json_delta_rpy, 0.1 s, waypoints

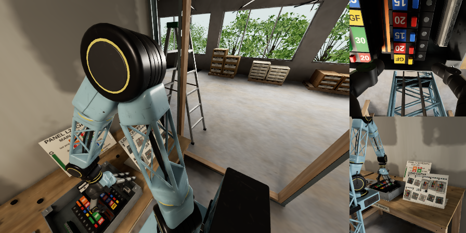R 398 81 147, -16 -2 -99, 1 -100 2, 79, tips 0 -51 175, 30 125 156, 0 51 178, -30 126 156. Base. Camera -13 129 836, 44 -70 -56, -84 -53 0

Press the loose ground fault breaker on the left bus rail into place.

{"arm": {"position": {"x": 0.4, "y": 0.0, "z": -0.5}, "rotation": {"roll": 0.1, "pitch": 0.2, "yaw": 0.0}, "thumb": {"thumb_x": 0.0, "thumb_y": -0.3, "thumb_z": 0.0}, "index": {"index_x": 0.0, "index_y": 2.3, "index_z": -2.4}, "middle": {"middle_x": 0.0, "middle_y": 0.4, "middle_z": 0.0}, "ring": {"ring_x": 0.0, "ring_y": 2.2, "ring_z": -1.9}}, "base": {"forward": 0.2, "left": 0.0, "turn_left": 0.0}}
